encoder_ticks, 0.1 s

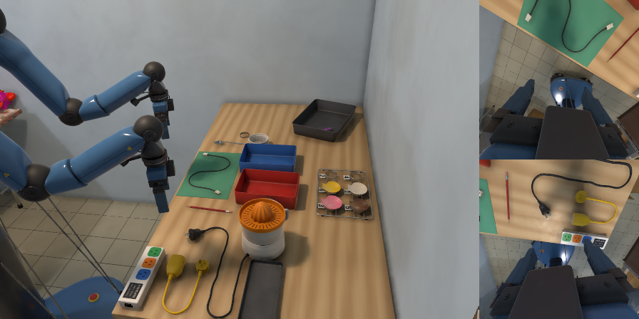R joints -7 20 94 0 -113 7, 539 -161 1019, 0 0 -100, 0 -100 0, 94. L joints 4 19 96 0 -115 -4, 538 247 1027, 0 0 -100, 0 -100 0, 94. Torso joints 816. Base. Camera 679 -1050 1700, 8 83 -55, 99 -14 -7
1970,2271,3116,2048,757,2126,94,2092,2268,3136,2048,740,2004,94,816,0,0,2048

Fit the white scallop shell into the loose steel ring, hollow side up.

1970,2271,3114,2048,758,2126,94,2092,2268,3135,2048,741,2004,81,816,0,0,2048
